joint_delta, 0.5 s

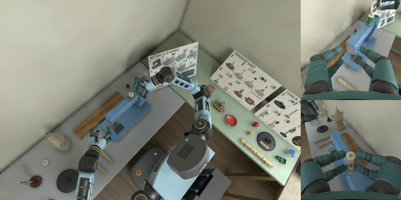R joints 51 59 -28 114 97 -69 74, 510 -152 322, 41 71 -57, 86 -50 0, 17, tips 19 -17 109, 19 16 109, -19 18 110, -19 -18 110. L joints 75 77 -58 129 101 -50 87, 463 137 316, 47 -67 -57, -82 -58 0, 38, tips 19 27 131, 19 -27 131, -19 -27 131, -19 27 131. Torso joints 680. Base. Camera 207 194 1290, 19 -35 -92, -72 -68 12

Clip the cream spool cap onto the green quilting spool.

R538433450476439501530501t500500500i500500500m500483487r500518487 L500500500500500500500501t500501500i500499501m500500500r500500500 B500500500
